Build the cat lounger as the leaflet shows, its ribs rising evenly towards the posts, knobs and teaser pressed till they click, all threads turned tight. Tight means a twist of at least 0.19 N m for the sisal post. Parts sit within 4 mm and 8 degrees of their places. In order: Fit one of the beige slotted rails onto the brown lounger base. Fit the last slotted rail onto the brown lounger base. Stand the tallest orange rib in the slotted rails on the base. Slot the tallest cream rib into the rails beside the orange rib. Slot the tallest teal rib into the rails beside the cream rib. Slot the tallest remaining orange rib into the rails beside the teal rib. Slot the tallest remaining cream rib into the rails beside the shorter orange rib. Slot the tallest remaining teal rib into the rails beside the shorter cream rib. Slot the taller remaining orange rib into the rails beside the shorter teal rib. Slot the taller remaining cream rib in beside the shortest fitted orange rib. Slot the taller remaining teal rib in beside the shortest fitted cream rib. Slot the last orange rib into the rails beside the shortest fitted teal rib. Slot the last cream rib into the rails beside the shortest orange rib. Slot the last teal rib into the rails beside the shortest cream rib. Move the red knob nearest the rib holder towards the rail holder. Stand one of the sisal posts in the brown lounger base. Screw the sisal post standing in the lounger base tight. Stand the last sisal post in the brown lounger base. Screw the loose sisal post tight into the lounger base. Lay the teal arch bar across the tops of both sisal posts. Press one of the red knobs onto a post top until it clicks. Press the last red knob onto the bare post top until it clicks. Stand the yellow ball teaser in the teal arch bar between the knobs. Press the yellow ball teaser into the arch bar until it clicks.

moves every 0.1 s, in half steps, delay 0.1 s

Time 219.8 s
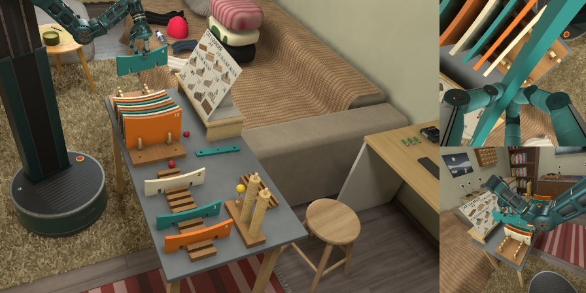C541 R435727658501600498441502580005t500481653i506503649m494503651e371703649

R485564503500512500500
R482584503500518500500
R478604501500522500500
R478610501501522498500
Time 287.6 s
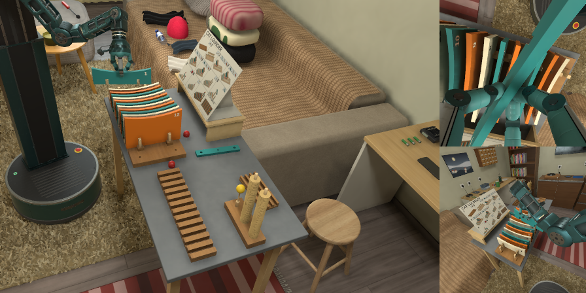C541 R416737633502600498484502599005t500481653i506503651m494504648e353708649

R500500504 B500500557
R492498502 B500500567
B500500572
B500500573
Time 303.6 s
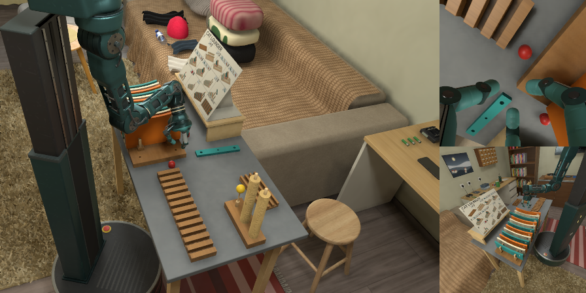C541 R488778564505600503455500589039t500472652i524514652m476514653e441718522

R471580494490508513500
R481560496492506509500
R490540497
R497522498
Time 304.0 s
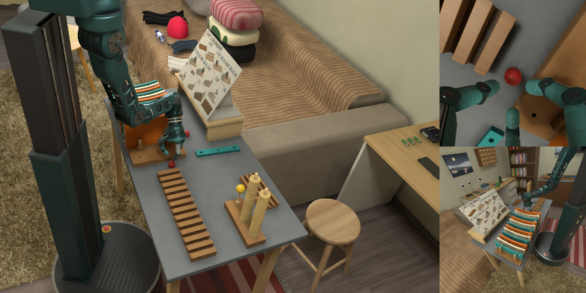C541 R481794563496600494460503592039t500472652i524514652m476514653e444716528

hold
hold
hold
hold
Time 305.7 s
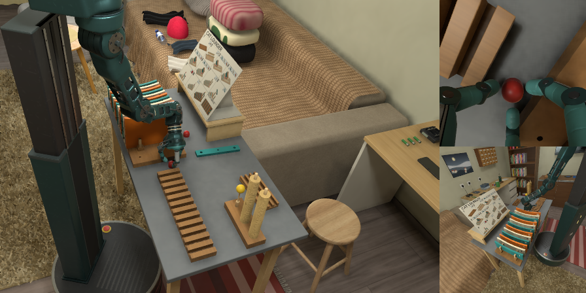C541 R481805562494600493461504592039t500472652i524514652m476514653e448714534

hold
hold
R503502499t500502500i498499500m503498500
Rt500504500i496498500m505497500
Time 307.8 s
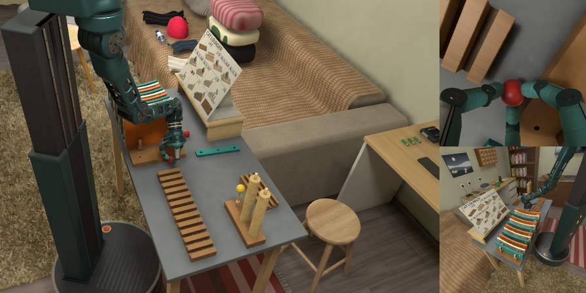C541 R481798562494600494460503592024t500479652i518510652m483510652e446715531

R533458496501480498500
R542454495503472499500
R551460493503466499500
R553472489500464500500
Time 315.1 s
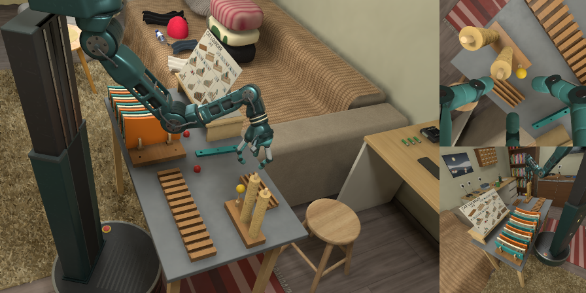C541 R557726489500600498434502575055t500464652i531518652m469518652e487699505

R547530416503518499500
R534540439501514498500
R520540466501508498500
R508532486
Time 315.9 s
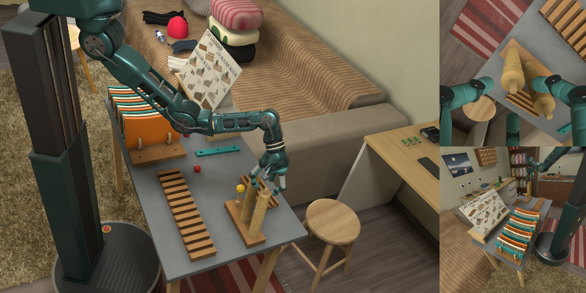C541 R568734470500600500445500584055t500464652i531518652m469518652e494691496

hold
hold
R500502500
R500502500
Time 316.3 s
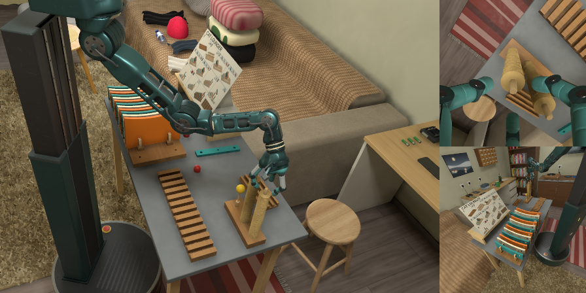C541 R568734470500600500445500583055t500464652i531518652m469518652e494691496

R500502500
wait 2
R501516498
R499532497500502500500
R499546497
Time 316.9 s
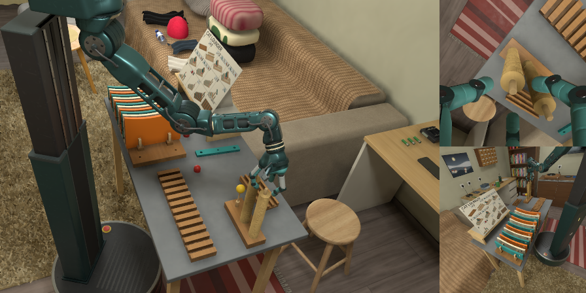C541 R567736470500600500445500584055t500464652i531518652m469518652e494691496

R502552497
R501556498
R501556498
R501552498
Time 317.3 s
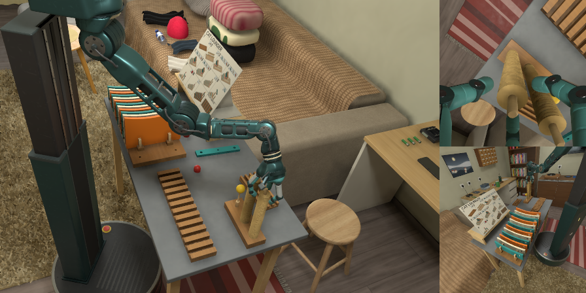C541 R567746470500600500446499584055t500464652i531518652m469518652e493692496

R501546498
R500538500
R502530501
R502520501
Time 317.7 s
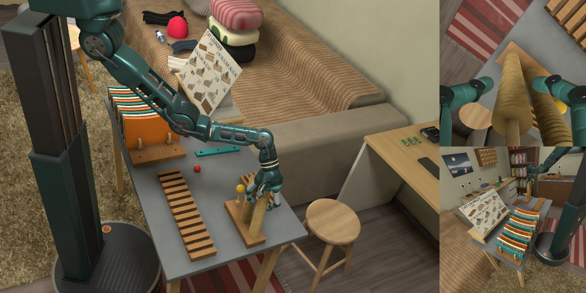C541 R567754470500600500446500584055t500464652i531518652m469518652e493692496

hold
hold
R501502498t500502500i498499500m502499500
Rt500508500i493496500m507496500
Rt500511500i490494500m510494500
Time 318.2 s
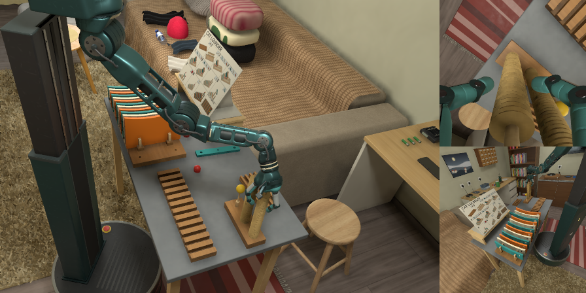C541 R567756470500600500446500584053t500465652i530517652m470518652e493692496

Rt500511500i490494500m510494500
Rt500502499i497498499m503498499
Rt500510496i487492494m513492494
Rt500519491i476486486m524486486
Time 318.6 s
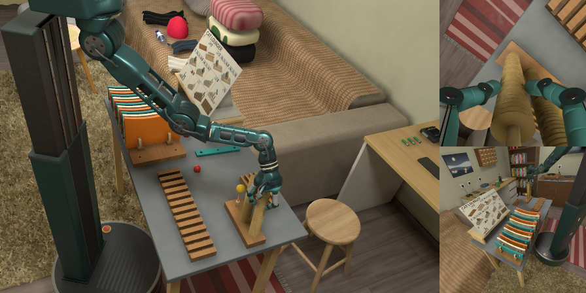C541 R567756470500600500446500584036t500474652i523513652m477513652e493692496

Rt500525488i470483481m530483481
hold
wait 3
R502500497
hold
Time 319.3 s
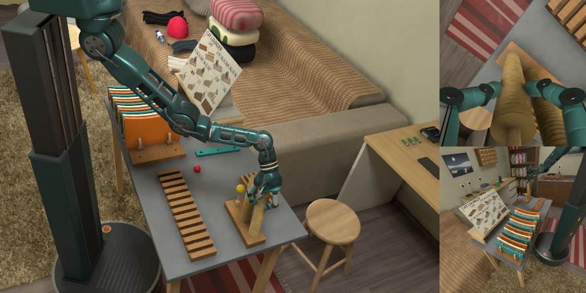C541 R567756470500600500446500584032t500476651i521512652m478512652e493692496

R504500498
hold
hold
R501488498
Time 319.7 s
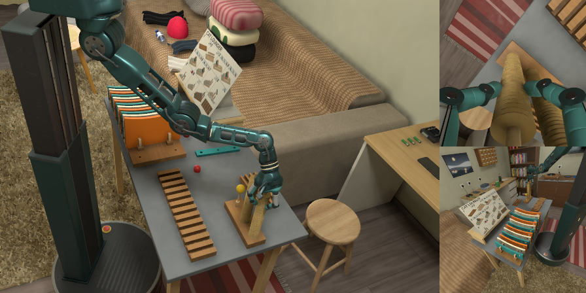C541 R567756470500600500446500584032t500476651i521512652m478512652e493692496

R501474498
R498468496498498499500
R493466496500496500500
R483460490500490500500
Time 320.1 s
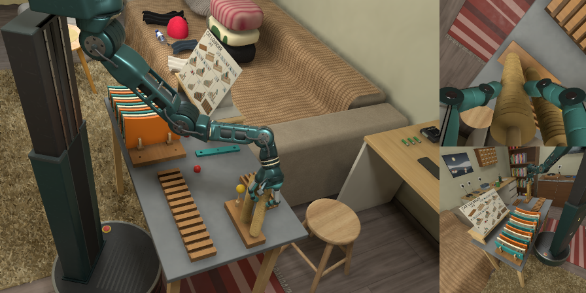C541 R567750470500600499445501583032t500476651i521512652m478512652e493693496

R472450484500484500500
R455448483500476500500
R443450487503470499500
R432466504502468501500
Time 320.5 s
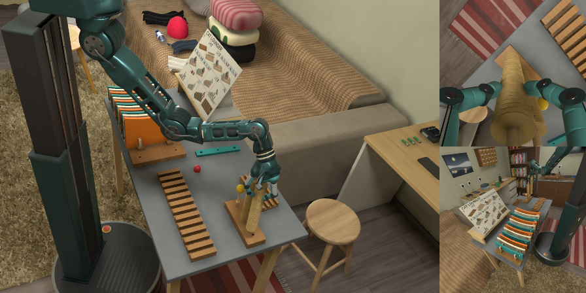C541 R560740467501600500434501575032t500476651i521512652m478512651e487698495

R429484526502468501500
R432506553501466503500
R439520569500466504500
R453526572501470503500
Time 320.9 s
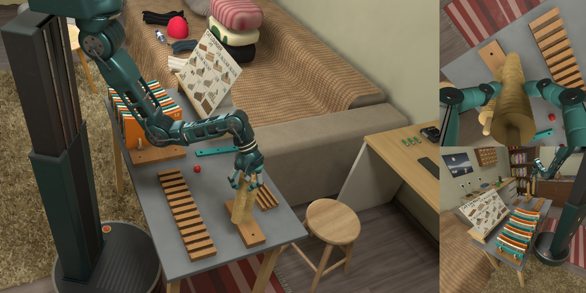C541 R546737474500600500418500558032t500476651i521512652m478512651e475707496

R467526564502474501500
R478522545502480501500
R486516529502486501500
R495508513
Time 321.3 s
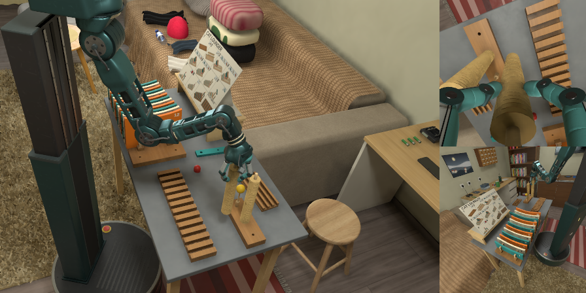C541 R539742486499600500410499543032t500476651i521512652m478512651e465713501

R500504504
hold
hold
hold
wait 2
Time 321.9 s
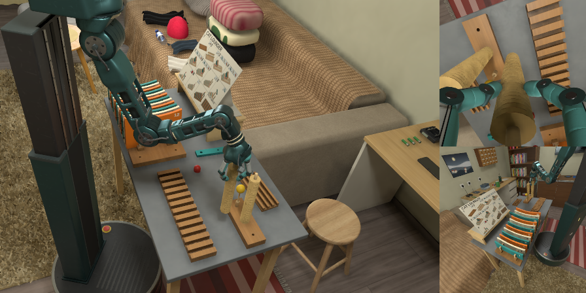C541 R539742487499600501409499542032t500476651i521512652m478512651e464713502

R498504499
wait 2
R501500498
hold
B498500502
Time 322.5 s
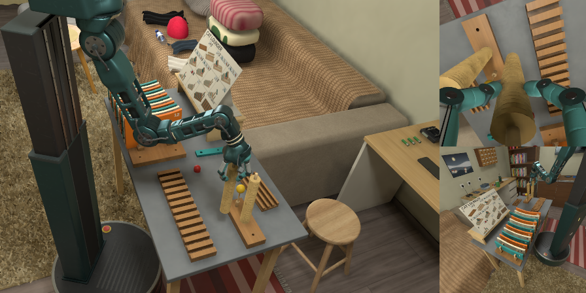C541 R539743487499600501409499542032t500476651i521512652m478512651e463714502

B491500507
B481500515
B470499524
R491496504 B461499532
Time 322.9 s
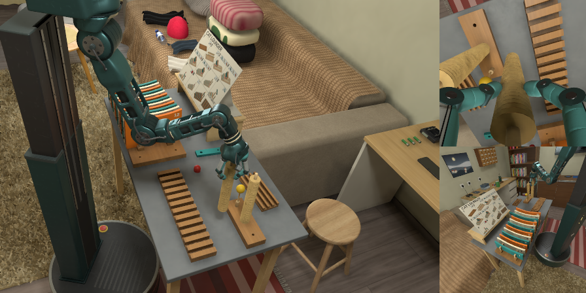C541 R535743491499600501408498539032t500476651i521512652m478512651e460713503

B452498539
R495498501 B445498544
B438497549
R493498484501500498500 B433497552
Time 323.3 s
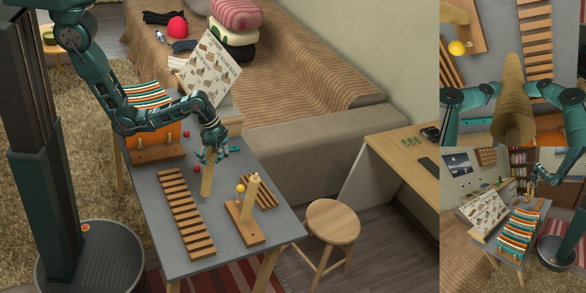C541 R516743510499600500404499528032t500476651i521512652m478512651e442713510

R487496479 B430496556
B428496557
B427496557
B428497555
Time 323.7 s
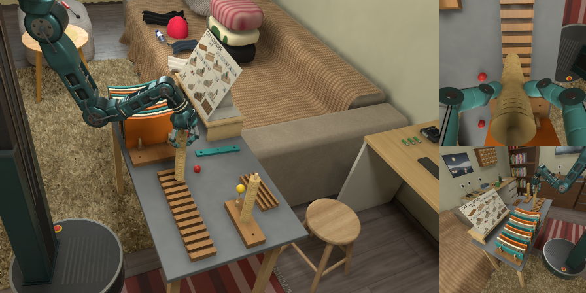C541 R486743529499600499401499512032t500476651i521512652m478512651e411715515

B432497554
B436497554
B443497547
B450498539
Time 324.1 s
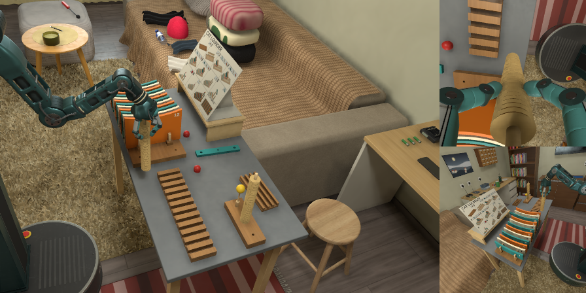C541 R452741534500600502400500497032t500476651i521512652m478512651e383714518

B459498533
B468499525
B477499517
R504498474 B486499508
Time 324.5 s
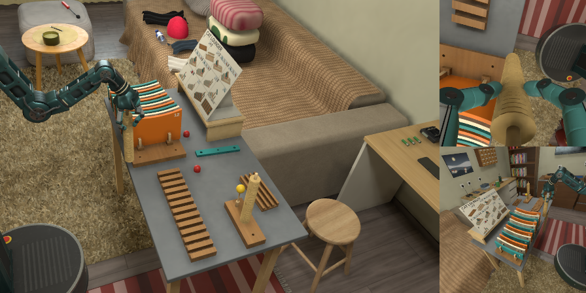C541 R435743547500600499401500488032t500476651i521512652m478512651e365713518

R510502483
hold
hold
hold
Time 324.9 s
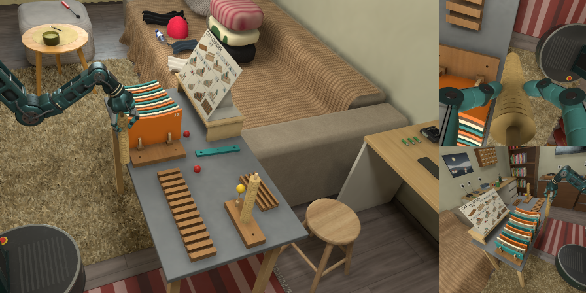C541 R433742543499600501401500487032t500476651i521512652m478512651e361714517

hold
hold
hold
hold
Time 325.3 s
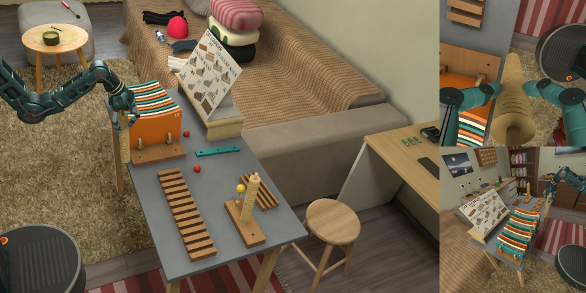C541 R432742545500600500401500487032t500476651i521512652m478512651e361713517

hold
hold
R507504516500498500500 B500500500
R517504526500496500500
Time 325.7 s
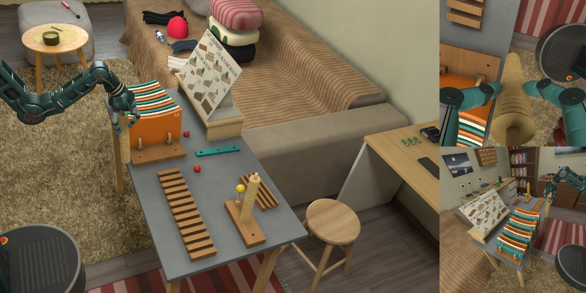C541 R433743545499600500401499487032t500476651i521512652m478512651e361714517

R531508546500494500500
R541516561500492500500
R543528574500490500500i470484481
R540534574500490500500i470484481
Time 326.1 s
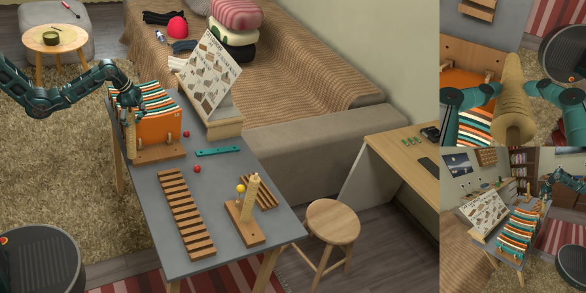C541 R439745555499600500402499482032t500476651i521512652m478512651e366710522

R528534558i470484481
R516526535501496498500i470484481
R507516511i470484481
Ri470485481
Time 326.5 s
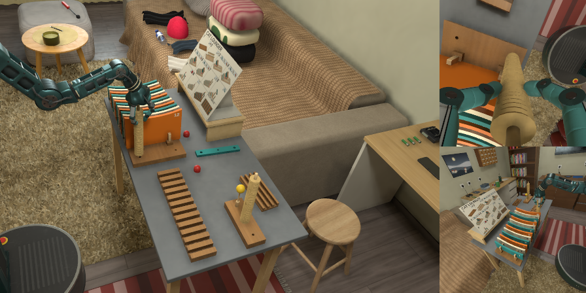C541 R444751567499600499402499478032t500476651i521512652m478512651e372706528

Ri470485481
Ri470485481
Ri470485482
R503508499i470485482
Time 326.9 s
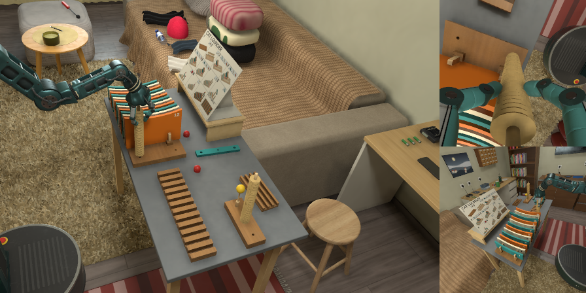C541 R444751566499600500402499478032t500476651i521512652m478512651e372706528

R502514497502500501500i470485481
R502518497i470485481
R502516497i470485482
R501514498i470485482
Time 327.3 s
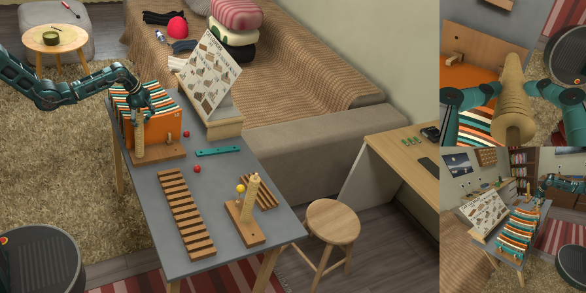C541 R444754566499600500402499478032t500476651i521512652m478512651e372706528

R501512498i470485482
Ri470485481
Ri470485481
Ri470485481
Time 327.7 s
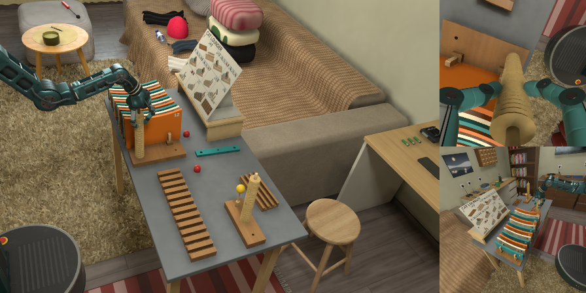C541 R444755566499600500402499478032t500476651i521512651m478512651e372706528

Ri470485482
R501508498500504500500t500522489i471485483m528484483
R499508497500526500500t500521490i473486484m527485484
R499508497499552502500t500520490i474487485m526486485
R500508500499576502500t500519491i474487486m525486486
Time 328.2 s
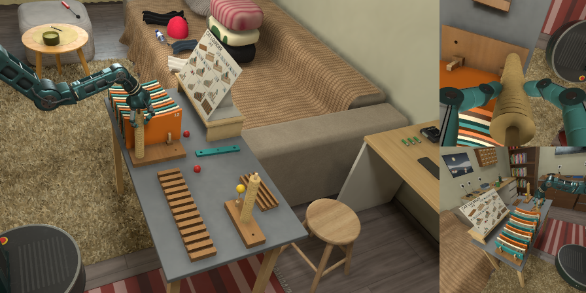C541 R444755566500600501401500489032t500476651i521512651m478512651e372706528

R502508501499594502500i475487486m525486486
R500508500499602502500i475488486m525486486
R501508498497602501500i475488486m525486486
R501508498497602501500i475488486m524487486
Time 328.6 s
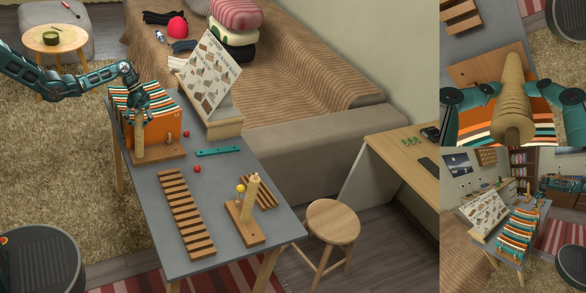C541 R444755566499600501414499552032t500476651i521512651m478512651e375701535

R501510498497600501500t500514494i481491491m519490491
R502508497499590502500t500505498i493497497m507496497
R500508496499568502500t500499500i500500501m499500500
R502508497499514502500t500499500i501500500
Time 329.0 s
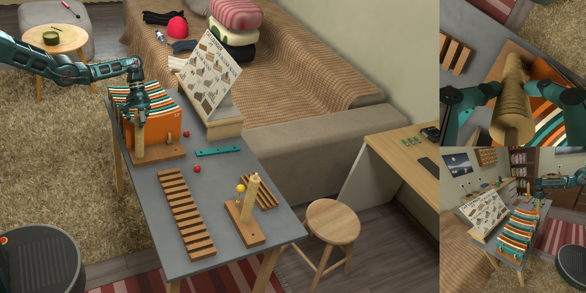C541 R444755566500600501464499593034t500475652i522513651m478513652e385689543

R501508498499460502500t500498500i501501500m499501500
R498508499500420500500t500498500i501501500m499501500
R498504496500400500500t500496500i503502500m497502500
R498502496501392498500
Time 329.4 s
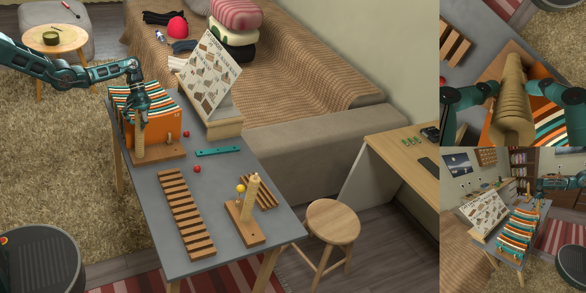C541 R444756566499600501436499577038t500472652i524514652m476514652e382692541

R502502497501392498500t500501501i498499501m501499501
R502504497501390498500t500503501m503498501
R504504498501394498500t500504500i496498500
R502504497501406498500t500505500i496498500m505497500
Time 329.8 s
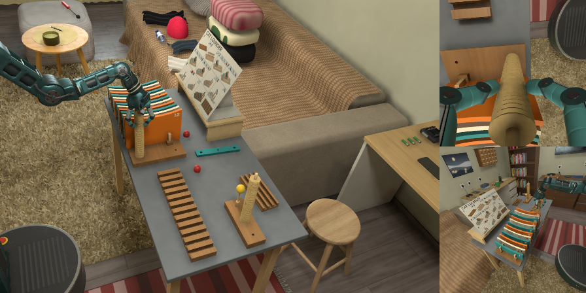C541 R444755566499600500401499510038t500473653i523513653m476514653e373703532

R502502497501428498500t500509497i488493495m512493495
R502502497502484501500t500517492i477487487m523487487
R501504498501540503500t500519490i474485484m525486485
R500502500499580502500t500516493i478488488m521488489
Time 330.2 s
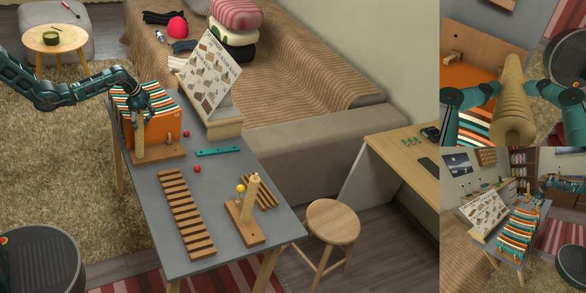C541 R444756566499600501402499479033t500476652i521512652m478513652e371706527

R502502501498600499500t500515494i480488489m520489490
R503502499498608499500m520488489
R503502499500610500500
R503502499499610502500
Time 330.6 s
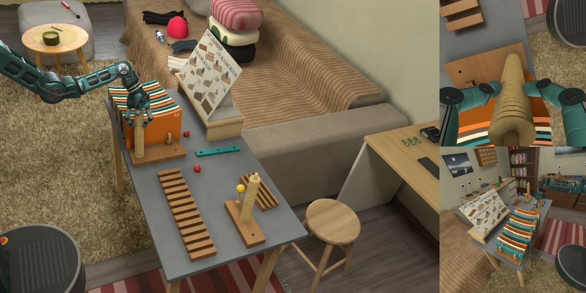C541 R444756566499600501411499546032t500475652i521512652m478513652e375702534

R503502499497608501500t500511496i484491493m515491493
R503500499497594501500t500504499i495497498m505497498
R503502499499570502500t500499500i501500500m499500500
R502502497500516500500
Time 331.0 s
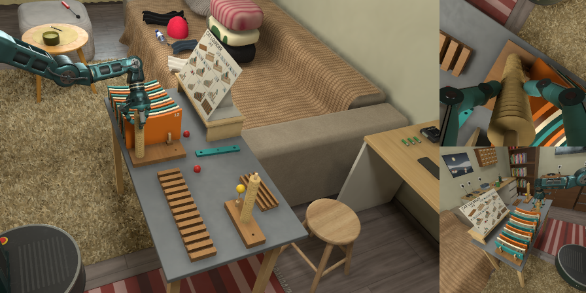C541 R444756566499600500463499593034t500475652i522513652m477513652e385689543

R502502497500462500500t500498500i501501500m499501500
R499504497500420500500t500498500i502501500m499501500
R501502498500400500500t500495500i505503500m496502500
R499502497501392498500m496502500
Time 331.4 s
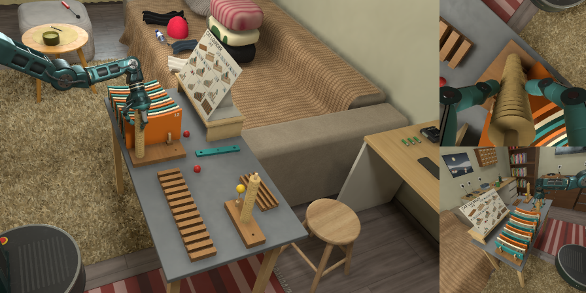C541 R444756566499600500437499577039t500472652i524514653m476514653e382692541

R501502498503390499500t500503500i497498500m503498500
R502504497503390499500
R504504498501392498500
R502504497501406498500t500504499i494497498m505497498
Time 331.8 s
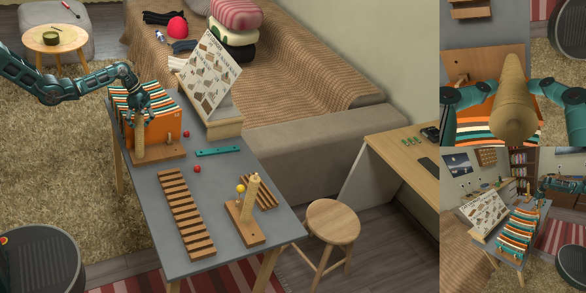C541 R444755566499600500401499510039t500471653i525514653m477513653e373703532

R502502497501430498500t500514494i482490491m516491492
R502504497500484500500t500523489i471483483m525485484
R501504498500538500500t500525488i470482481m523487485
R500502500500580500500t500522490i473484484m517490490
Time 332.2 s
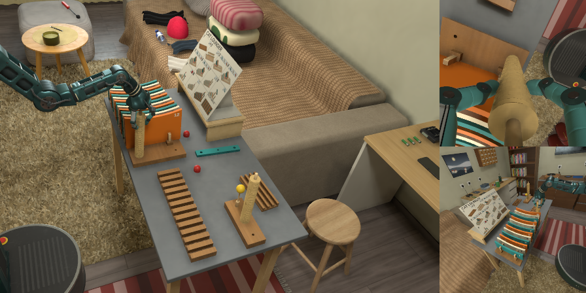C541 R444756566499600500402499479031t500473652i524514652m485509649e371706528

R502500501500600500500t500524489i470482482m519489489
R503502499499608502500t500525488i469481481m520488488
R503502499499610502500m520488487
R503502499497610501500i469481481
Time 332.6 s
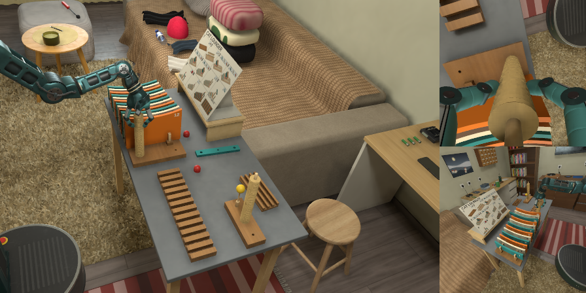C541 R444756566499600501411498546031t500473652i523514652m485509649e375702534

R503500499497608501500t500519491i476485487m515491491
R503500499497594501500t500507498i491495497m505497498
R504500498498570499500t500499500i501500500m499500500
R502502497500516500500t500499500
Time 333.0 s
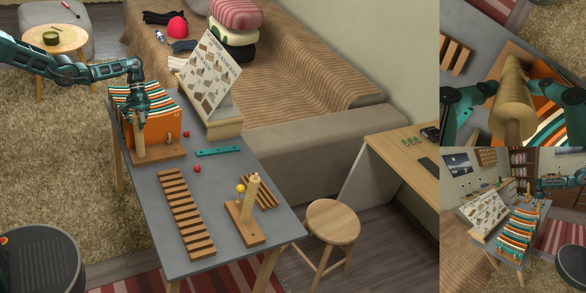C541 R444756566499600500463499593032t500472652i524514652m484509649e385689543

R501502498502462501500t500499500i501501500m499501500
R499502497502420501500t500498500i501501500m498501500
R499502497500400500500t500497500i502501500m497502500
R501504498501392498500m498501500
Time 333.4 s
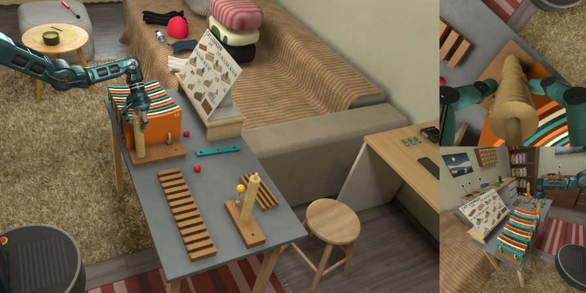C541 R444755566499600501436498577037t500469653i526515653m482510649e382692541

R503504499501390498500t500503500i497498500m497502503
R502504497501390498500t500505500i495497500m499501503
R502502497501392498500t500505500
R502502497501406498500t500505500i496497500
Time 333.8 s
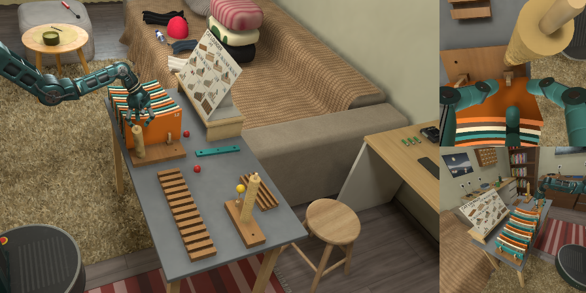C541 R444755566499600500401499510036t500472652i524514653m479512652e373703532

R502502497503430499500t500505499i494496498m505497498
R502504497502484501500t500514495i483490492m517490492
R501504498500540500500t500502499i497498499m502499499
R500504500500580500500t500497502i504503503m494503503
